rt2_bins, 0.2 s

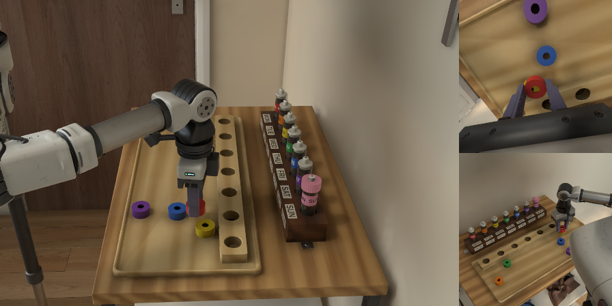R 682 -13 65, 0 0 -100, -15 99 0, 37. Base. Camera 939 -804 696, -20 83 -53, 97 25 2

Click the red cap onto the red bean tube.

0 135 163 139 128 128 128 193 128 128 128
